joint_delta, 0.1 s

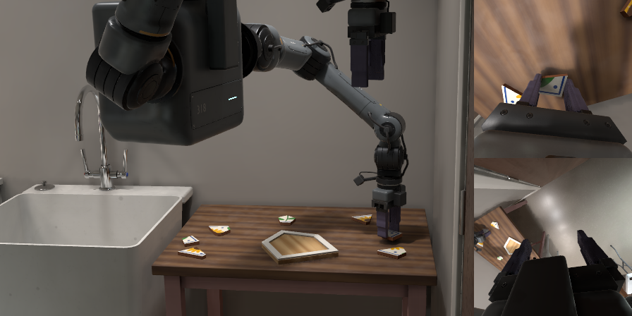R joints 149 7 -115 102 -59 53 -172, 392 9 1329, 0 0 -100, 0 -100 0, 94. L joints -2 84 -38 83 -50 -2 67, 274 622 832, 0 0 -100, 31 95 0, 46. Torso joints 679. Base. Camera 771 -1309 1496, -43 87 -22, 90 43 -4

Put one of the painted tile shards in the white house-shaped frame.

L492532502528502515522490 B500500500
